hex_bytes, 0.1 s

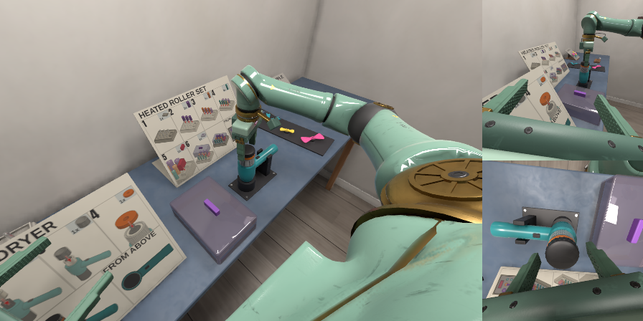R 19 433 483, 0 100 0, -43 0 -90, 75. L -263 335 108, 33 13 93, 91 23 -36, 110. Base. Camera 626, 0 71 70, 100 0 0

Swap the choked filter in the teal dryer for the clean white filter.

80280E7758187F56303CA800800800800800800000800800800
